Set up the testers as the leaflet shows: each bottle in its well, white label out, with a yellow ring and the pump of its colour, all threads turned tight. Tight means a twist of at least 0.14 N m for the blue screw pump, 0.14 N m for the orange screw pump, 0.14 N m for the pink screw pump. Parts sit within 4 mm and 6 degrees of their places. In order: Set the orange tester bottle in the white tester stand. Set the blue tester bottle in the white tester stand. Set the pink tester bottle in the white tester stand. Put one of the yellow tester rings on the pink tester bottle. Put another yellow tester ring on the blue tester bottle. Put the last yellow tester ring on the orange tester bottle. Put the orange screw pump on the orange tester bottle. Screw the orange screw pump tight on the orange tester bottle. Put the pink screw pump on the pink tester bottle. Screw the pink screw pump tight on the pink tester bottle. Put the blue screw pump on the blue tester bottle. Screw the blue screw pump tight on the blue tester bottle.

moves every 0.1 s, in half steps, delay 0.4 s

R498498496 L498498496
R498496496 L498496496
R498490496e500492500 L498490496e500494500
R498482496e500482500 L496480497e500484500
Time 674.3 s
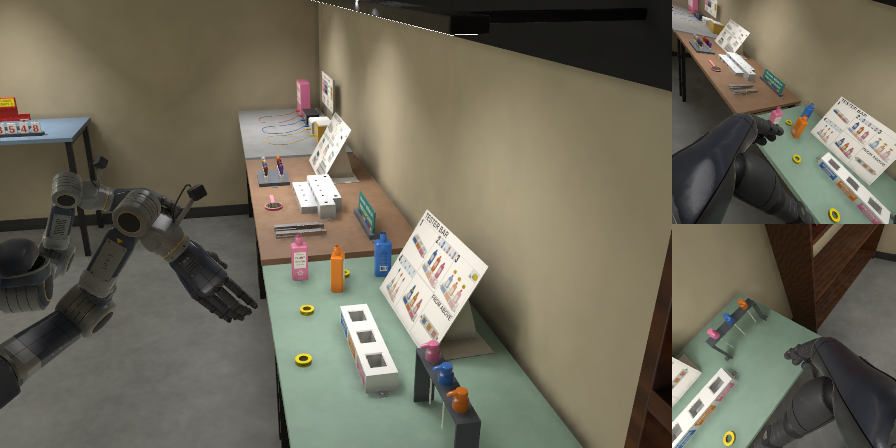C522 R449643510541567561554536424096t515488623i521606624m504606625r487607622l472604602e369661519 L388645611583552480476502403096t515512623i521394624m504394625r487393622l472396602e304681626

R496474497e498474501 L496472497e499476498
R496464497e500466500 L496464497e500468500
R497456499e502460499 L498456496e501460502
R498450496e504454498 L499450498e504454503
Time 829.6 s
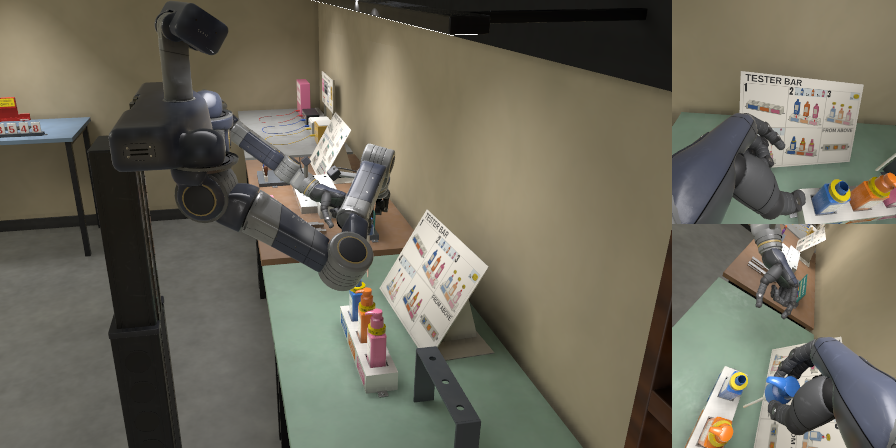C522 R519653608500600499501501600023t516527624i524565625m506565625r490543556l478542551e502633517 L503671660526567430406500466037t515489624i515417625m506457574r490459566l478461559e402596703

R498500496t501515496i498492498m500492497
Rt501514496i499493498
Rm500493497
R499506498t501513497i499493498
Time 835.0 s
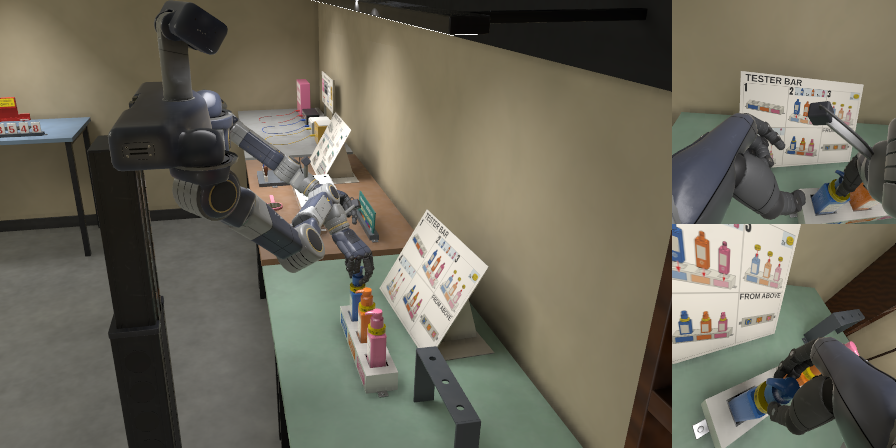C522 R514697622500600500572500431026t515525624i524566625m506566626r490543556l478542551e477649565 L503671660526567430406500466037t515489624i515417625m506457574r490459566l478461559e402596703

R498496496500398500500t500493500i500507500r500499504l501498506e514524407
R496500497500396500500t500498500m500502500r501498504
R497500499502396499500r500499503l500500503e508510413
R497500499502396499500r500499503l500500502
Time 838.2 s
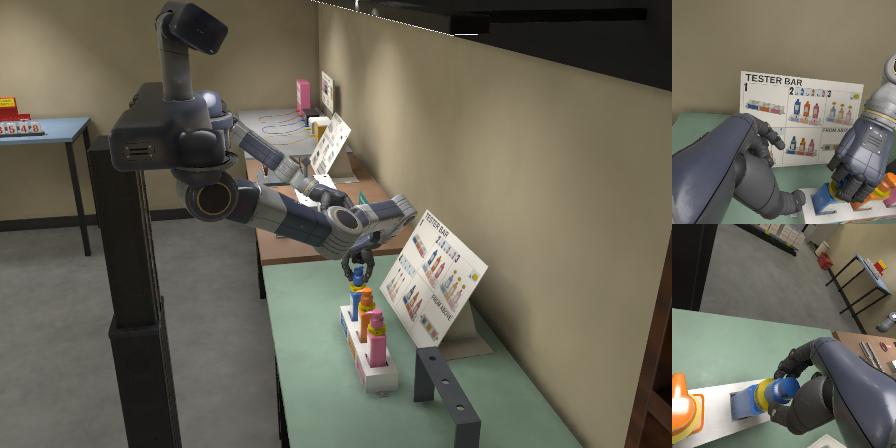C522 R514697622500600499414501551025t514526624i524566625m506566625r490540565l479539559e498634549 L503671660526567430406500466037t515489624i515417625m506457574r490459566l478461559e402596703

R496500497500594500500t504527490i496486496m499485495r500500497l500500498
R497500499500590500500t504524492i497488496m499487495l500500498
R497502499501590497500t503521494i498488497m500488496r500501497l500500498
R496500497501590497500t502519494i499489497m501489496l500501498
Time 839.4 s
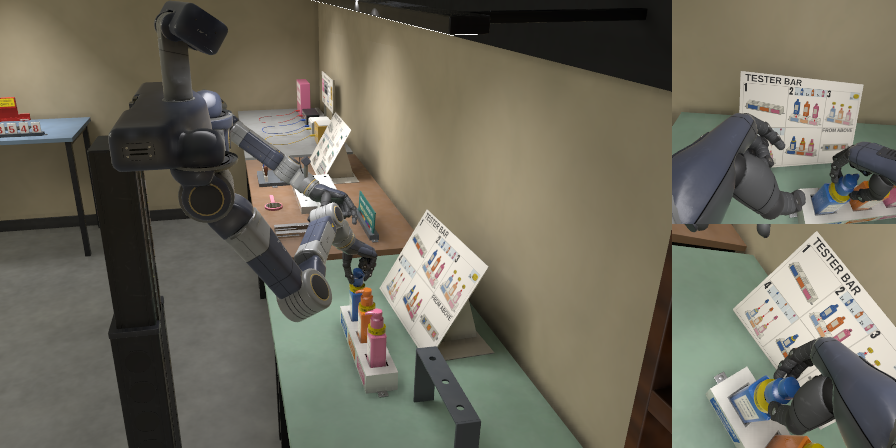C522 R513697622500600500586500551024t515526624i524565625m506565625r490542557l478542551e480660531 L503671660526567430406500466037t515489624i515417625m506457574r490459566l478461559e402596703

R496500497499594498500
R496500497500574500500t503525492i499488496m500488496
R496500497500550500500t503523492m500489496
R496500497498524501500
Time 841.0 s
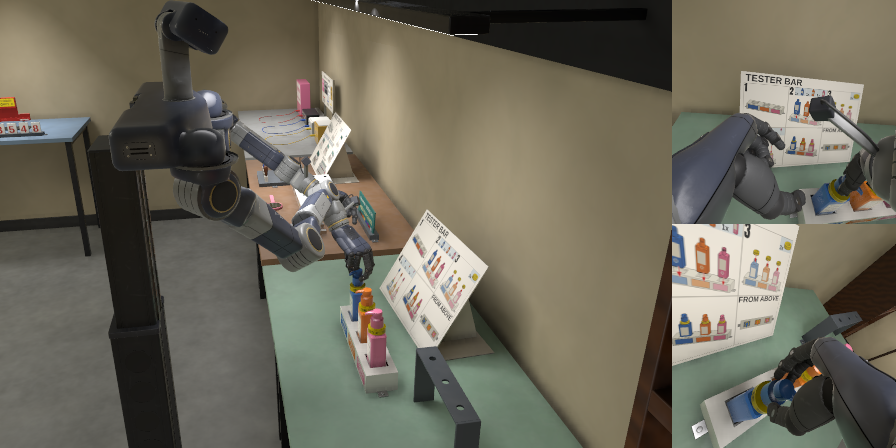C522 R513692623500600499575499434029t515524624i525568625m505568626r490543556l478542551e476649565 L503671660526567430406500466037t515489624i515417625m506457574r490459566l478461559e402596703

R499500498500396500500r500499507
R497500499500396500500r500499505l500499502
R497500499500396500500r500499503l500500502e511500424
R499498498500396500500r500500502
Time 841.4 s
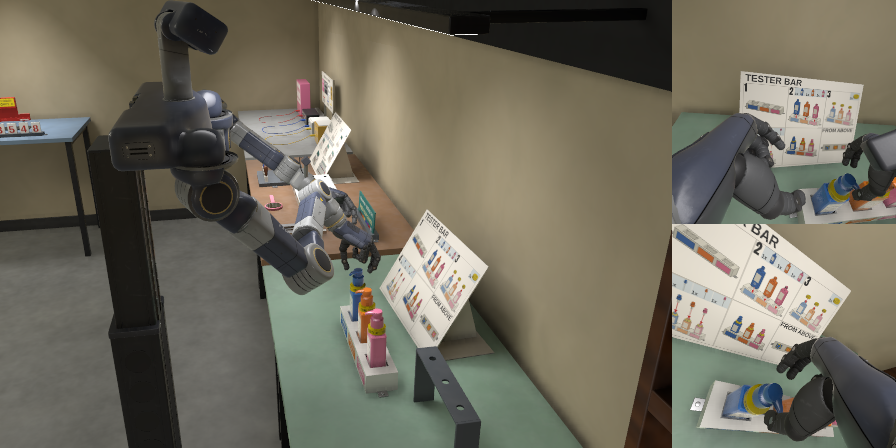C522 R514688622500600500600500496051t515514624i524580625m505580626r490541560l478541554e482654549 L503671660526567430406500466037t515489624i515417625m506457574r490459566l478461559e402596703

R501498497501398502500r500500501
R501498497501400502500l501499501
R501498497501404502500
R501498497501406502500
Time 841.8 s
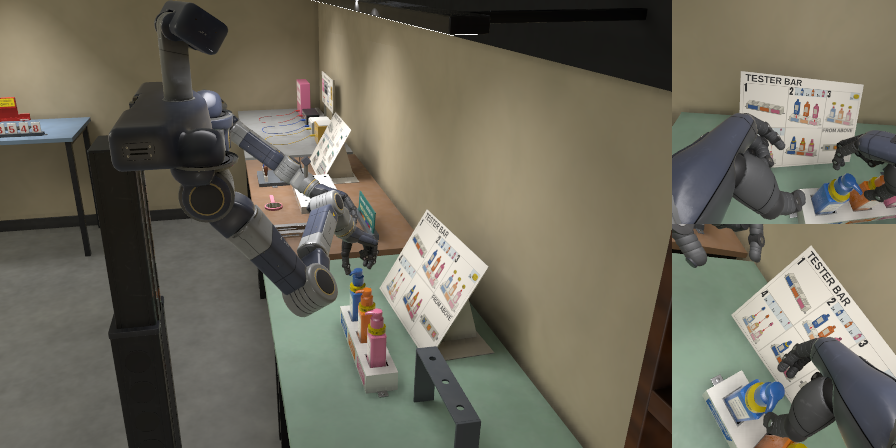C522 R513689622501600499573500569053t515513624i524581625m506580626r490540565l478540558e483657530 L503671660526567430406500466037t515489624i515417625m506457574r490459566l478461559e402596703

R501498497499404503500
R501498497499400503500
R500496500501398502500
R500496500501398502500
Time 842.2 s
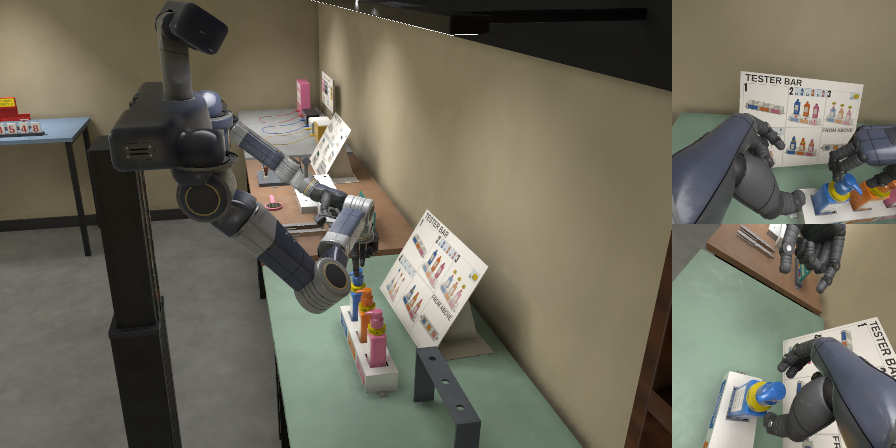C522 R513689622501600499506501600053t515513624i524581625m506580626r490540566l479539560e490651523 L503671660526567430406500466037t515489624i515417625m506457574r490459566l478461559e402596703

R497496499501414502500
R497496499501434502500
R498496496500462500500
hold
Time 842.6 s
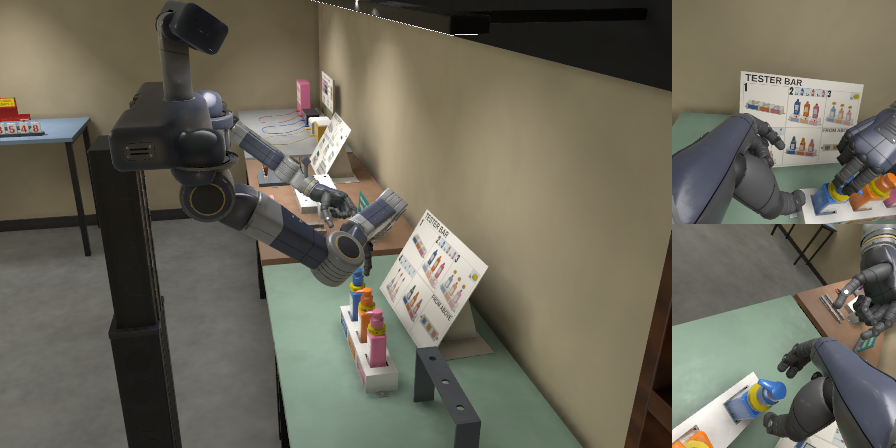C522 R514689622501600499436502577053t515513624i524581625m506580626r490540566l479539560e497641534 L503671660526567430406500466037t515489624i515417625m506457574r490459566l478461559e402596703

R497500495500498500500
hold
hold
hold
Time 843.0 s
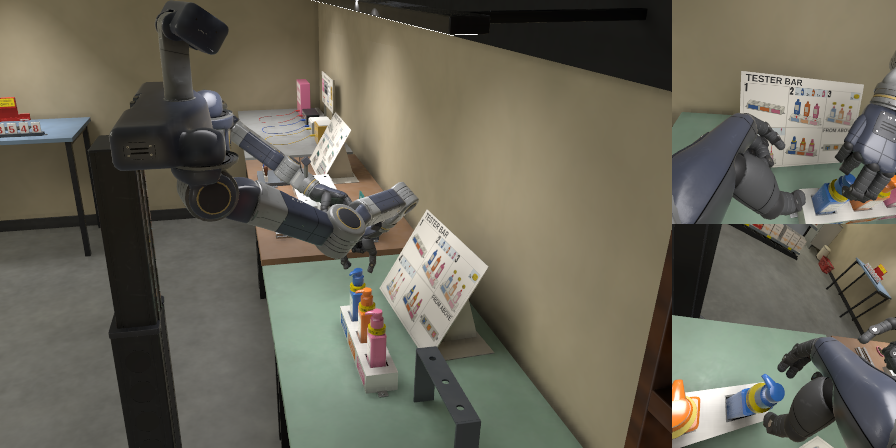C522 R514688622500600499410501544053t515513624i524581625m506580626r490540566l479539560e499632550 L503671660526567430406500466037t515489624i515417625m506457574r490459566l478461559e402596703

hold
R497516499t500508500i500492500m500492499
R498532501502500499500t500512500i500488500m500487499
R497538499t500512500i500488500m500487500
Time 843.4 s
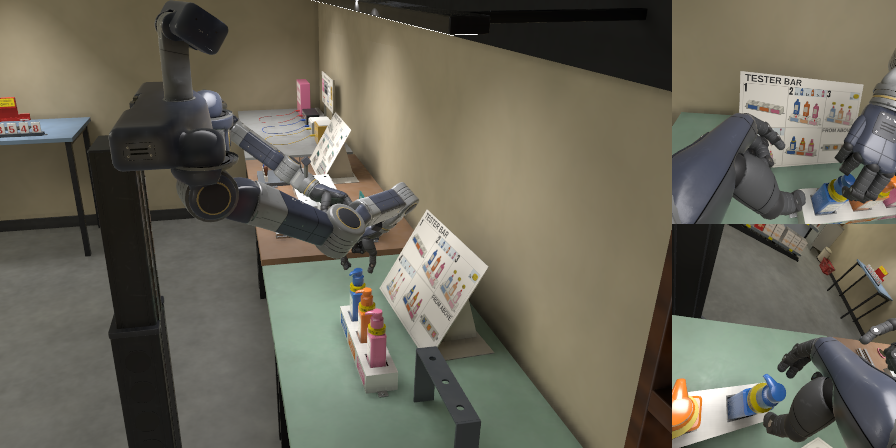C522 R514689622500600499410500544053t515513624i524581625m506580626r490540566l479539560e499632550 L503671660526567430406500466037t515489624i515417625m506457574r490459566l478461559e402596703

R499534498t500510500i500492500m500493500
R498520496t500502500i500495500m500495500
R498506496500504500500t500499500i500499500m500499500e501498497
R498502496500526500500t501515496i499492498m500492497r500500498l500500499e505512464
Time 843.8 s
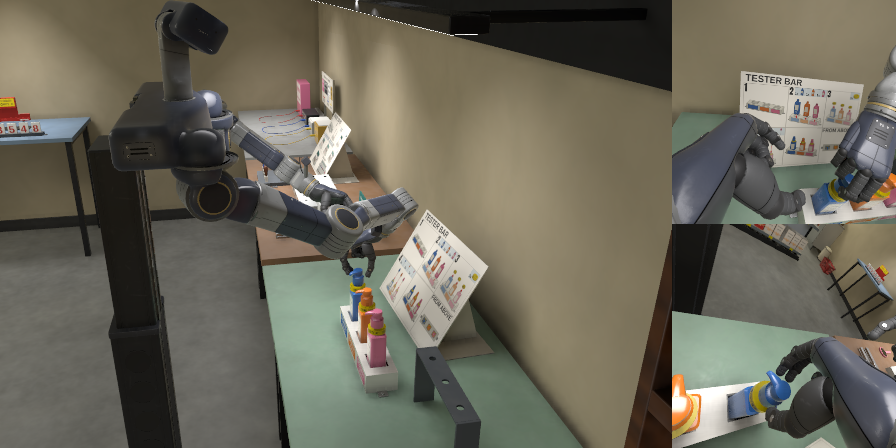C522 R514693623500600500410500544035t515521624i524572626m506571625r490540566l479539560e498633551 L503671660526567430406500466037t515489624i515417625m506457574r490459566l478461559e402596703

R499502494499554498500t503533488i498484495m499485494r500500497l500500497
R499500494502578499500t505541481i497479492m499480490l501500497
R497500495502592499500t506538482i497480492m499481491r500500497
R496500497500596500500t506537483i497479492m499479491r500500497l501501497e476548416
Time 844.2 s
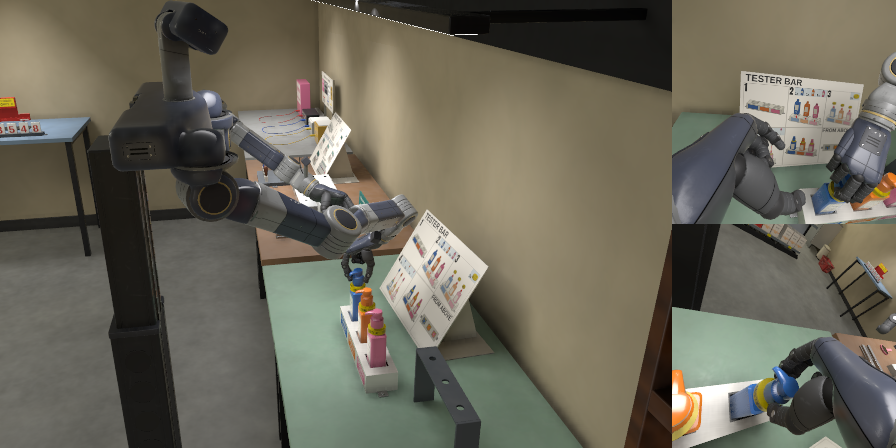C522 R514697623500600500411500545028t515524625i524567626m506567625r490540566l479539560e497634552 L503671660526567430406500466037t515489624i515417625m506457574r490459566l478461559e402596703

R496500497500596500500t506533486i497481493m499481492
R497500499502594499500t506529489i497484495m499484494r500500497l500500498
R496500500502590499500t506524492i497486496m499486495r500500497l500500498
R496500500500590500500t505521494i498488497m500488496l500500498
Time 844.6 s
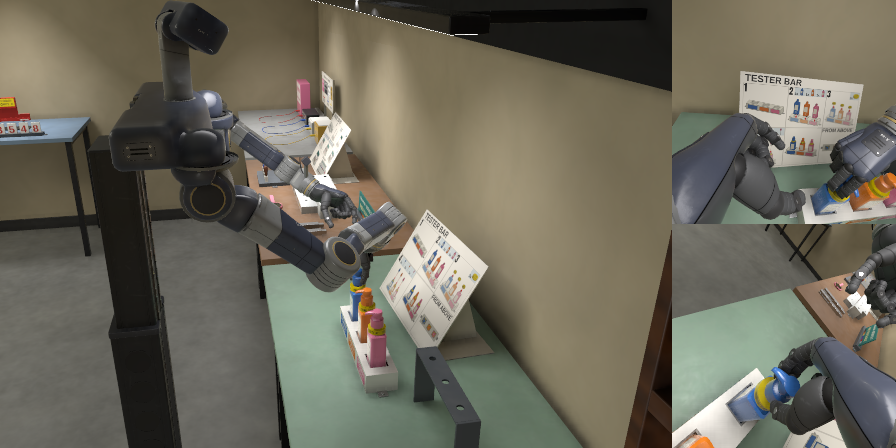C522 R514697622501600500455501589023t513528623i524565625m506566625r490540562l479539556e495644534 L503671660526567430406500466037t515489624i515417625m506457574r490459566l478461559e402596703

R497500499500590500500t504518495i498489497m500490496r500501498l500501498
R497500499500592500500t504516496i498491498m500492497
R497500499500598500500t504514497i498493498m500493498r500501499l500501499e471522547
R497500499500600500500r499501499l500501499
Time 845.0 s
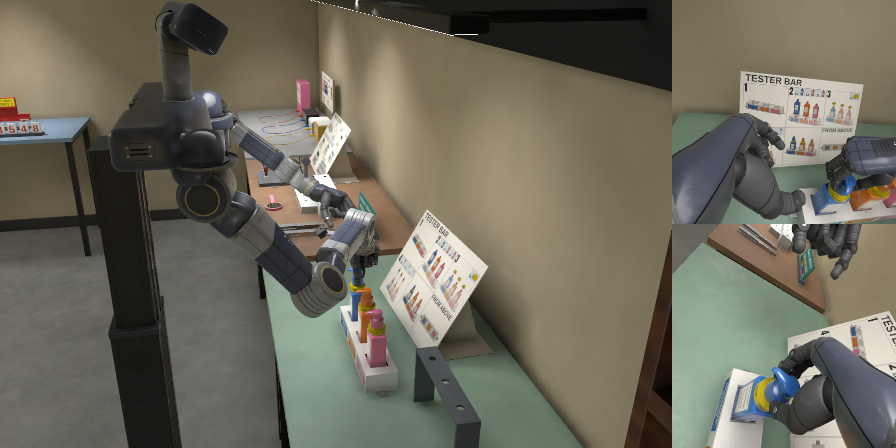C522 R514697622501600500523500597023t514527624i524566625m505565625r490540559l479540553e488653523 L503671660526567430406500466037t515489624i515417625m506457574r490459566l478461559e402596703

R499502498497600499500t503516495i499492497m500493497
R499502498497600499500t503517495r500501499l500501499e499486587
R497500499500600500500m500492497r500501499
R499500498500602500500t504523493i498488497m500489496r500502499
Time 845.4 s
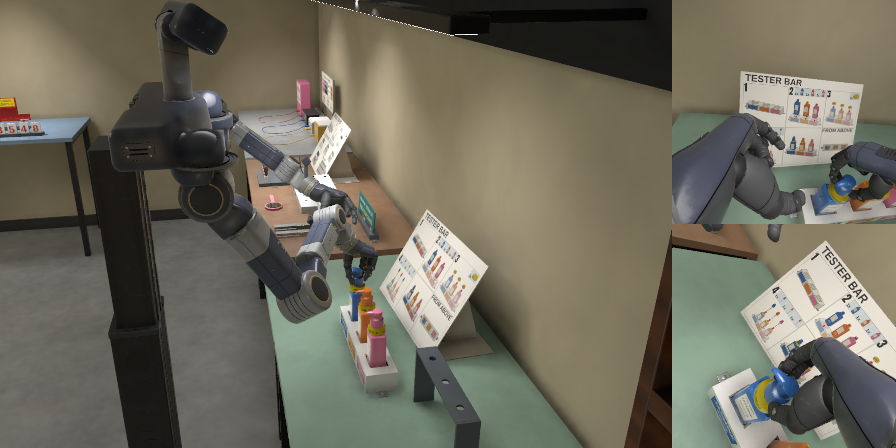C522 R513697623500600501581499559024t515526624i524565626m506565625r490541557l479541552e480660528 L503671660526567430406500466037t515489624i515417625m506457574r490459566l478461559e402596703

R498500496498602501500t505530489i497485495m499486494
R496500497496590502500t505531489i497484495
R495500498498570501500m499485494
R495500498498544501500t504529489m500486494
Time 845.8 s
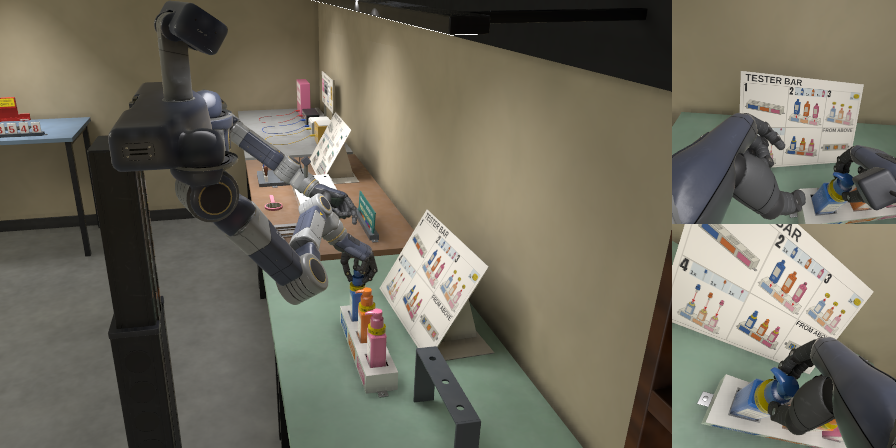C522 R514697623500600502599500488024t515526624i524565625m506565625r490542556l478542551e479658545 L503671660526567430406500466037t515489624i515417625m506457574r490459566l478461559e402596703

R496500497498518501500t504527490i498485495m501487495
Rt504524492i499487496m501488496
Rt503522493m500489496
R496500497t502521494i498488497m500490496
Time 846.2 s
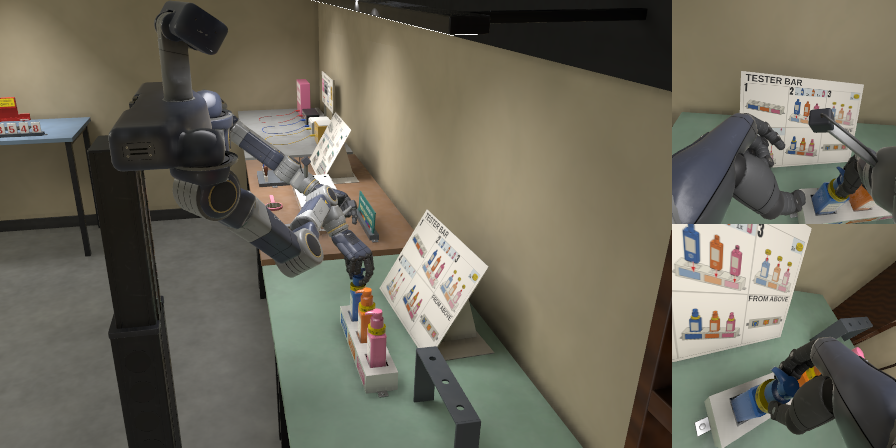C522 R514697623501600501577500436023t515527624i523565625m505564625r490543556l478542551e476651563 L503671660526567430406500466037t515489624i515417625m506457574r490459566l478461559e402596703

Rt502519495i498489497m500491497
Rt502517495i498490497
Rt502516495i499491497m500492497
Rt501508498i499495499m500496499
Rt500501500i500500501m499500500
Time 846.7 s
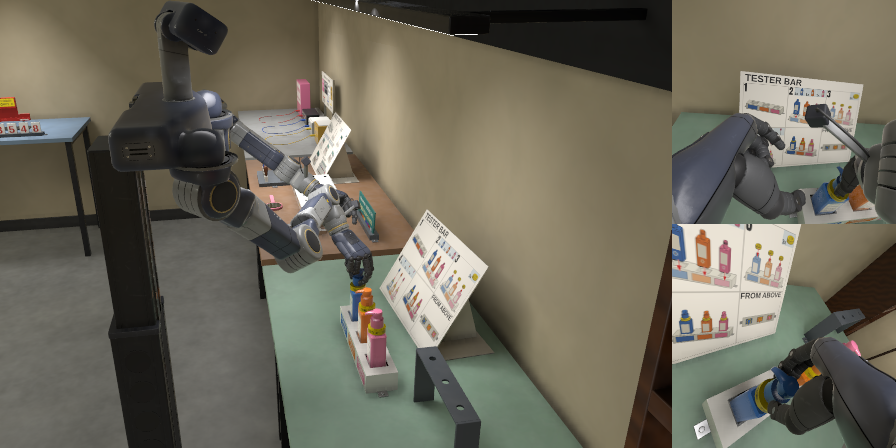C522 R513697623501600500572499430024t515527624i524565625m506565625r490543556l478542551e475650566 L503671660526567430406500466037t515489624i515417625m506457574r490459566l478461559e402596703

R499486498500492500500t500499500i500502500m500502500e510496493
R499462498500480500500t500498500i500503500m500503500e518496483
R501450497500458500500t500497500i500504500m500504500
R499464494500428500500t500493500i500508500m500508500r500499502l500499501
R498482492500408500500t500489500i500513500m500513500r500496504l501498505
R497492495500400500500i500510499r500499505l500499504e517530408
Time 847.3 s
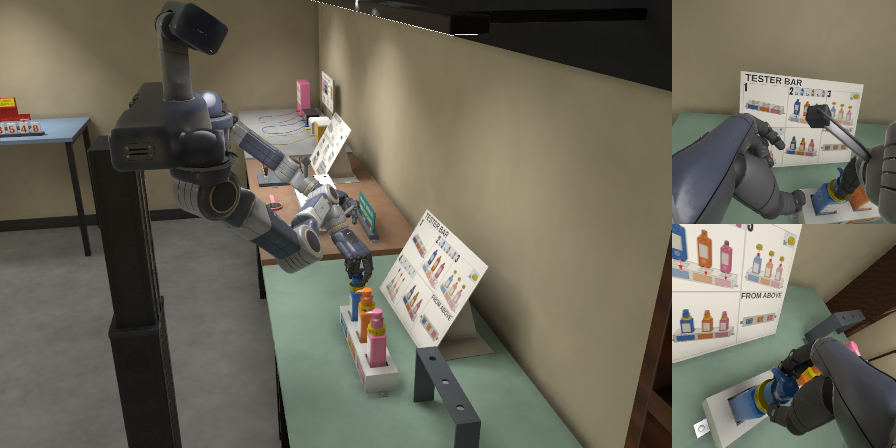C522 R513697623500600500574499432027t515524624i524567626m506566626r490543556l478542551e476650565 L503671660526567430406500466037t515489624i515417625m506457574r490459566l478461559e402596703

R498498496500398500500t500495500r500499503l501498504e514524407
R498500496500396500500r500501504l500499504
R496500497500396500500l501499504
R497498499501398502500r500501503e513496430
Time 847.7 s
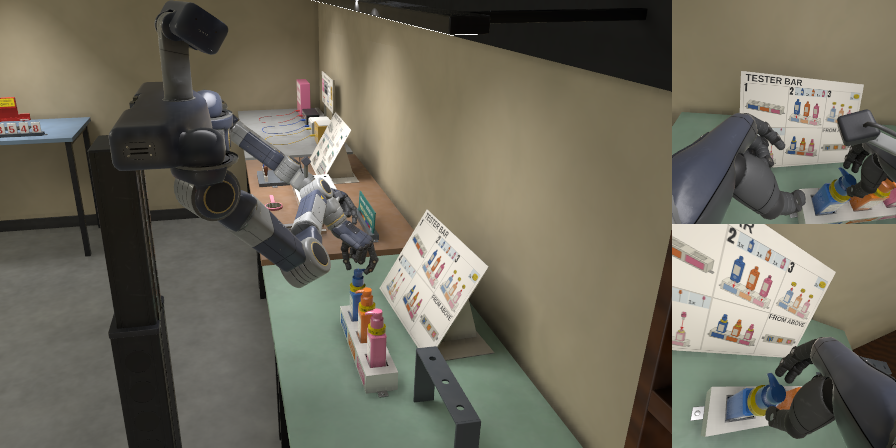C522 R514689623501600500597499475043t515518624i524575626m506575626r490542558l478541552e480654552 L503671660526567430406500466037t515489624i515417625m506457574r490459566l478461559e402596703

R499498498501398502500r500500502
R501498497500400500500l500500501
R501500497500402500500r500499501
R503500496501402502500r500499501
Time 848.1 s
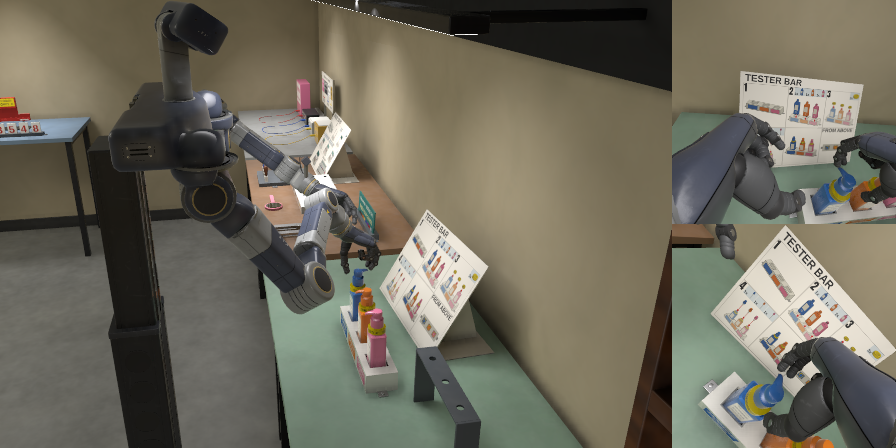C522 R514689622501600499586500551054t515512624i524581625m506581626r490541563l478539558e482659533 L503671660526567430406500466037t515489624i515417625m506457574r490459566l478461559e402596703

R501498497501402502500
R501496497501402502500
R499496498501402502500
R500498500501400502500
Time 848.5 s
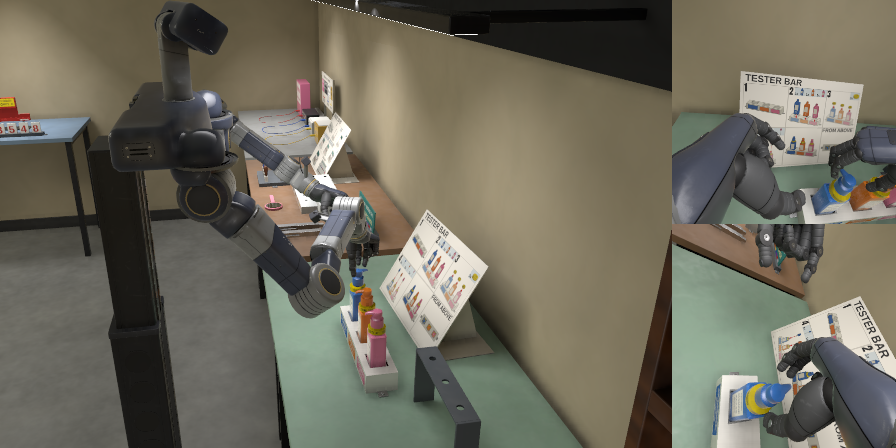C522 R513689622501600499527501596054t515512624i524581625m506581626r490541565l479539559e488653524 L503671660526567430406500466037t515489624i515417625m506457574r490459566l478461559e402596703

R498498501501404502500
R497496499501420502500
R496496497500442500500
R498496496499470498500
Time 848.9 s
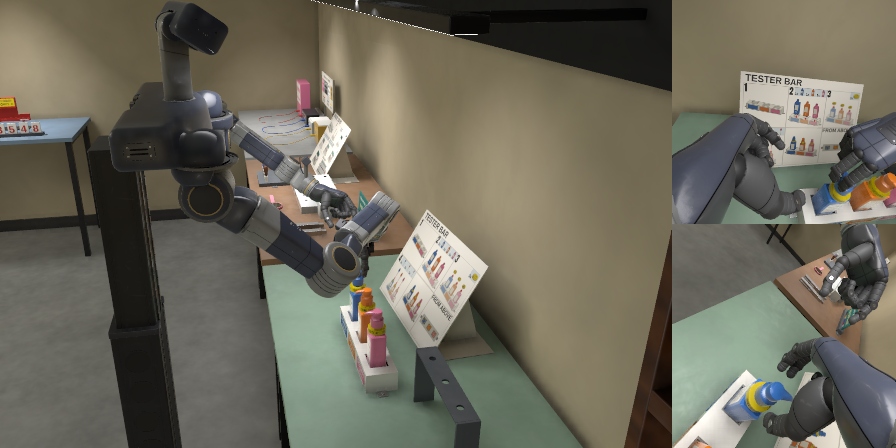C522 R514689622501600499454501589054t515512624i524581625m506581626r490540566l479539560e496644531 L503671660526567430406500466037t515489624i515417625m506457574r490459566l478461559e402596703

hold
R497500495500500500500
hold
R498504496t500506500i499494500m500494500
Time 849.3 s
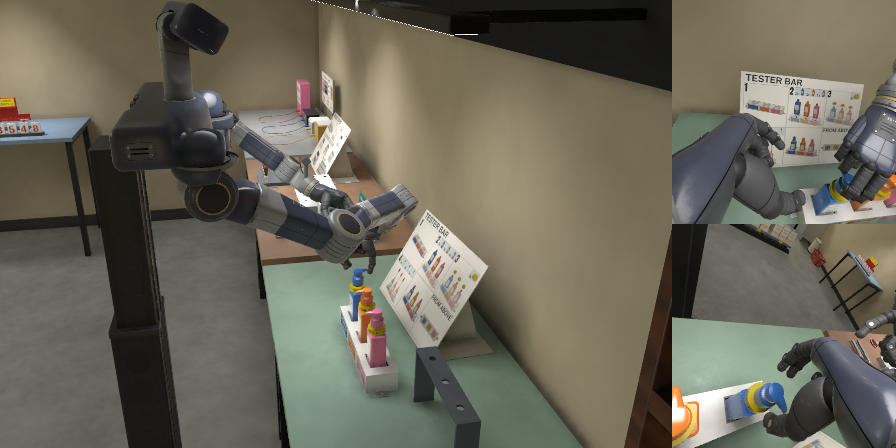C522 R514689623500600500412500547054t515512624i524581625m506581626r490540566l479539560e498633549 L503671660526567430406500466037t515489624i515417625m506457574r490459566l478461559e402596703

R498520496t500512500i499488500m500488500
R496536497t500512500i500488500m500487500
R496540497t500511500i500489500m500489500e494502511
R498532496t500503500i500496500
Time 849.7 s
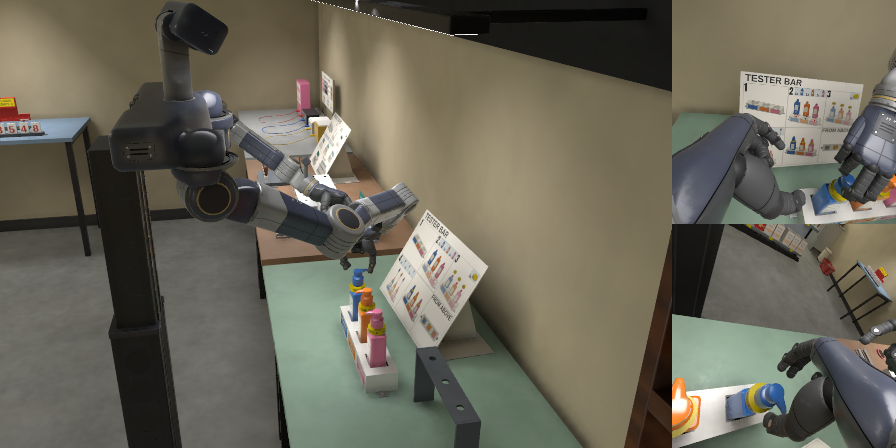C522 R514689622500600500410500544054t515512624i524581625m506581626r490540566l479539560e498632550 L503671660526567430406500466037t515489624i515417625m506457574r490459566l478461559e402596703

R500516496t500498500i500496500m500499499
R500506496500510500500t501511497i499495499m500494497r500500499l500500499
R498502496500534500500t503529490i498488496m500487494r500500497l501500498
R497502495500558500500t505542481i497481493m499480491l501500497
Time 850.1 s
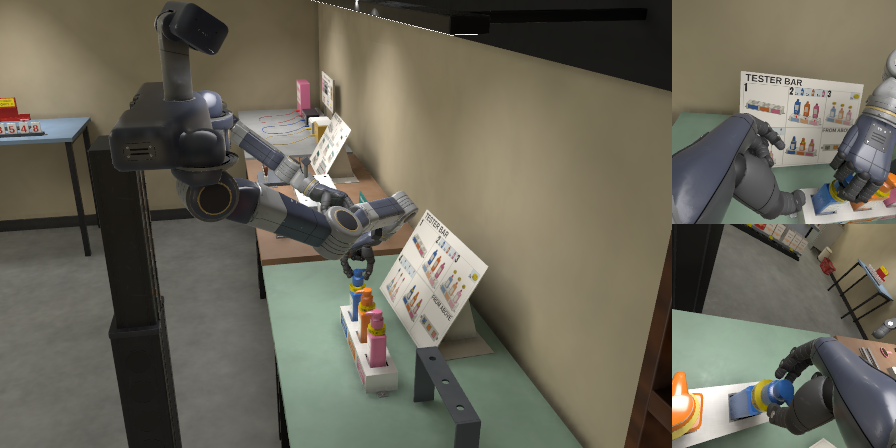C522 R513696622500600500410500544028t515525624i524568625m506568626r490540566l479539560e497634552 L503671660526567430406500466037t515489624i515417625m506457574r490459566l478461559e402596703

R499500494500580500500i497480492r500500497
R497500495500594500500i497479492m499479491r500500497l501500497
R496500495499598498500t505537483r500500497e472548416
R496500497499598498500t504533486i498482494m500482493r500500497l500500498
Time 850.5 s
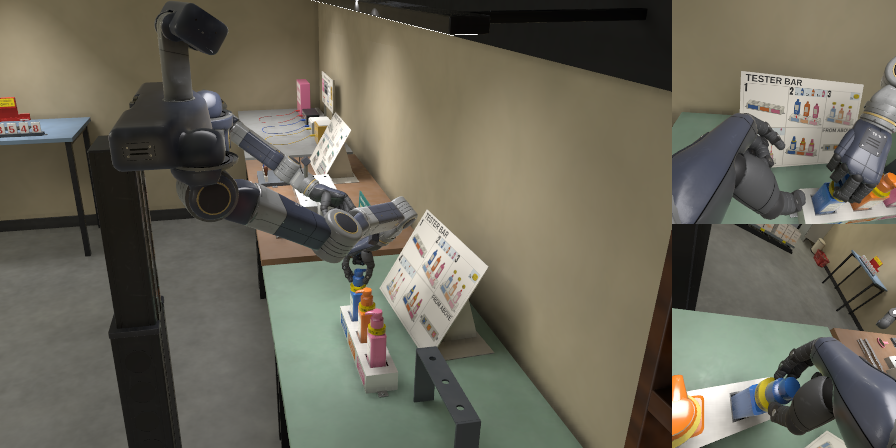C522 R514698622500600500416500554025t515526624i524566625m506566625r490540565l479539559e497636548 L503671660526567430406500466037t515489624i515417625m506457574r490459566l478461559e402596703

R497500499502594499500t504529489i498485495m500484494r500500497l500500498
R497500499502592499500t503524492i499487496m500487495l500500498
R496500497500592500500t503522493i499488497m500488496r500501498l500501498
R496500497500592500500t502519494i499490497m500489496
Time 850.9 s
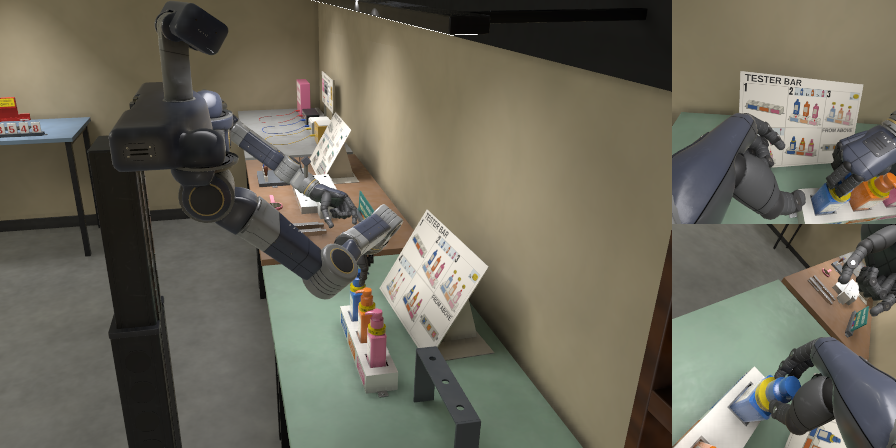C522 R514698622500600499467501594023t515528624i523566625m505565625r490540561l480539555e493648529 L503671660526567430406500466037t515489624i515417625m506457574r490459566l478461559e402596703

R497500499499594498500t502518495m501490497l500501499
R497500499497598499500t502517495i498491497r499501499l500501499e476518553
R497500499497602499500t502519494
R499500498497602499500t502522493i498490497m499489496r499501499l500501499
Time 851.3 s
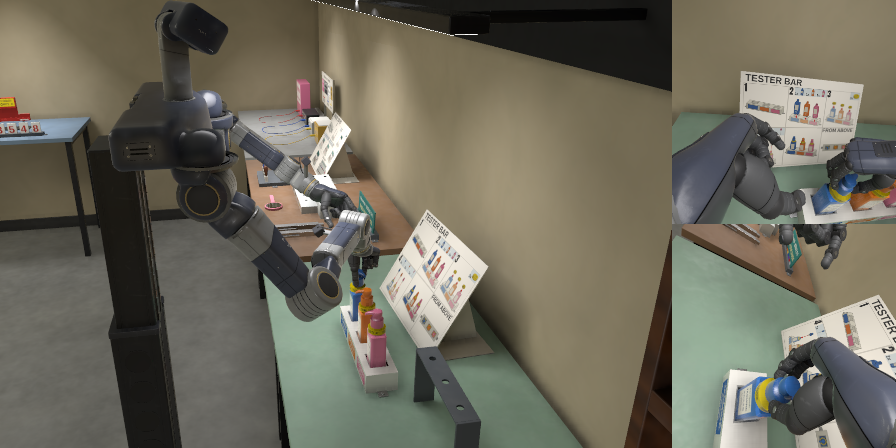C522 R513698622499600500536500593023t515527624i524566625m505565625r491540558l479539553e484656522 L503671660526567430406500466037t515489624i515417625m506457574r490459566l478461559e402596703

R499500498499602498500t503525492i498488496m499488495r500502499e501482588
R496500497499602498500t503528490i498487496m499486494
R496500497497602499500i498486496l500501500
R499500498498600501500
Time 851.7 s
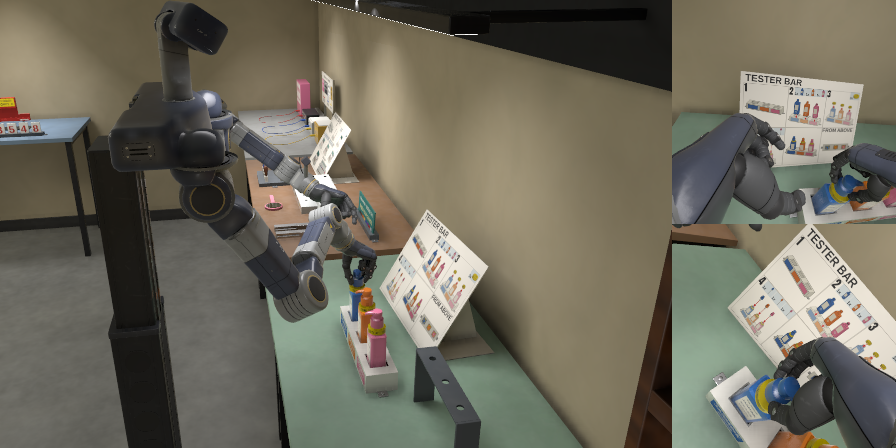C522 R513698622499600501589501545024t515526624i524565625m507565625r490541557l478541551e478661533 L503671660526567430406500466037t515489624i515417625m506457574r490459566l478461559e402596703

R499500498498592501500i497487496
R498498496498582501500t505527491i497488496
R496498497500568500500t508525492i497490496m500487495
R496498497500556500500t510522493i498491497m500488496
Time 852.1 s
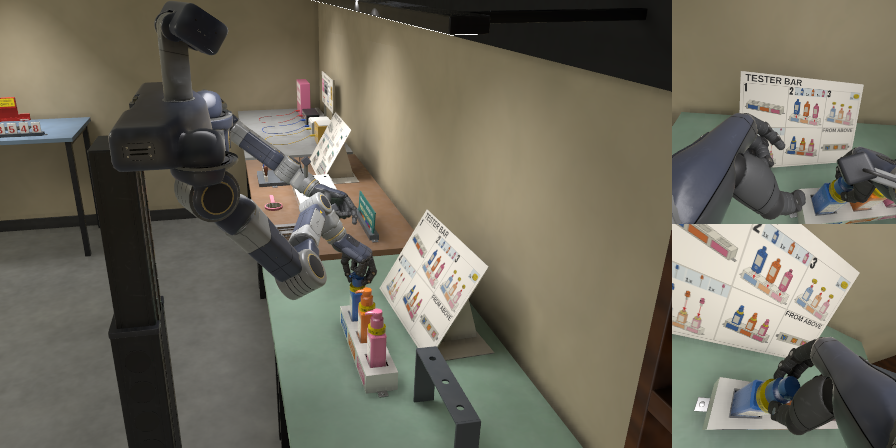C522 R513698622500600501596500470023t515527624i525565625m506565625r490543556l478542551e477657552 L503671660526567430406500466037t515489624i515417625m506457574r490459566l478461559e402596703

R496498495500546500500t511520494i498492498m499488496
R496500495500538500500i499493498
R496500495500524500500t512519495
R496500495500510500500
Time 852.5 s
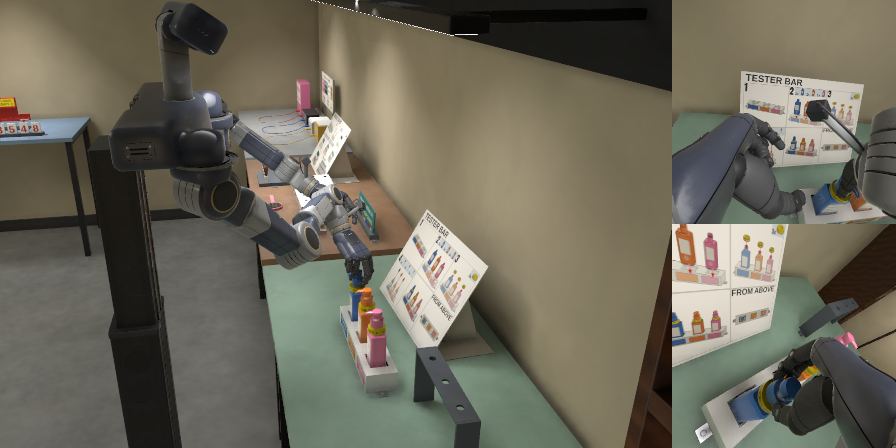C522 R514698623500600500561500420024t509527624i524564625m507566625r490543556l478542551e475648569 L503671660526567430406500466037t515489624i515417625m506457574r490459566l478461559e402596703

Rt512519495
R498498496t513520494i497493498
Rt512519495i498493498
Rt505508498i499497499m500495498
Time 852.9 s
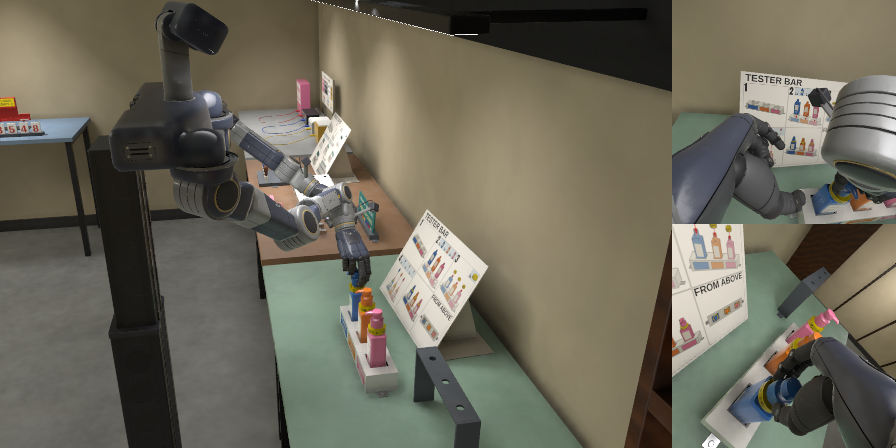C522 R514698623500600500537500407023t510527624i524563625m506567626r490543556l478542551e473641576 L503671660526567430406500466037t515489624i515417625m506457574r490459566l478461559e402596703

Rt499500500i501500500m500501500
R496484497t499498500i500502500m500502500
R496464497t500497500i500503500m500503500
R500458496t500497500i500504500m500504500e514490491
R498468492502498499500t502492500i500510500m500508500r500499502l500499501
R501476493503496496500t503491500i499512500m500509499r500498506l501498505e516500488
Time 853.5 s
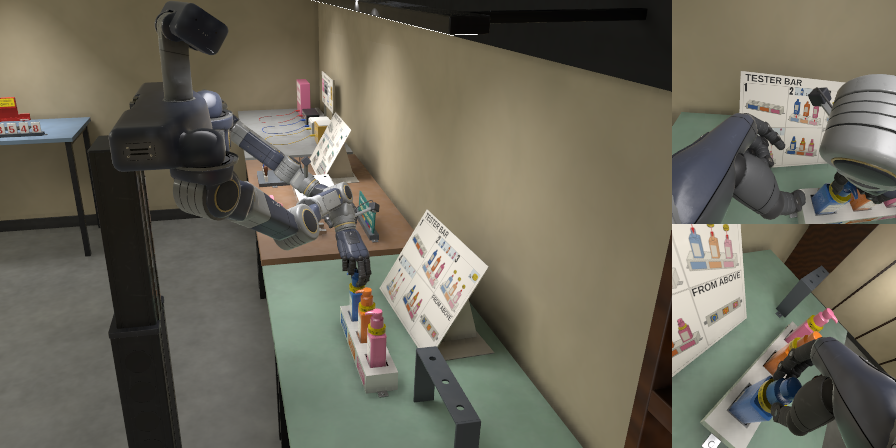C522 R514698623500600500536500407025t510526624i525564625m506567626r490543556l478542551e473641577 L503671660526567430406500466037t515489624i515417625m506457574r490459566l478461559e402596703

R501474502505496496500t504493500r500499504l500499503e535478486
R501476497503496496500r500497504l501498505e557456480
R498482486499496498500m500501500r500498504l500500503e558450477
R498484486500496500500t501499501e544456481
